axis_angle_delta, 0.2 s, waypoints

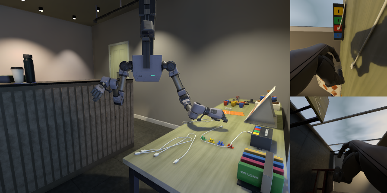R 510 -346 1030, 46 -50 -73, 84 51 18, 16, tips 16 25 108, 23 68 109, 5 44 74, -11 40 66, -27 38 59. L 364 611 867, -48 65 -59, -68 -70 -22, 13, tips 16 -27 108, 23 -66 110, 5 -44 74, -11 -40 66, -27 -38 60. Base. Camera 1507 154 1239, -98 -12 -16, -12 99 0

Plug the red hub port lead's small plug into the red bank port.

right position: 0.0 0.0 0.0; gripper: 1.5; thumb: 0.0 0.0 0.0; index: 0.0 0.0 0.0; middle: 0.0 -0.1 0.0; ring: 0.0 0.0 0.0; little: 0.0 0.0 0.0
left position: 0.0 0.0 -0.2; rotation: -0.46 0.68 -0.57 0.2; thumb: 0.0 0.0 0.0; index: 0.0 0.0 0.0; middle: 0.0 0.0 0.0; ring: 0.0 0.0 0.0; little: 0.0 0.0 0.0
base: 0.0 0.0 0.0
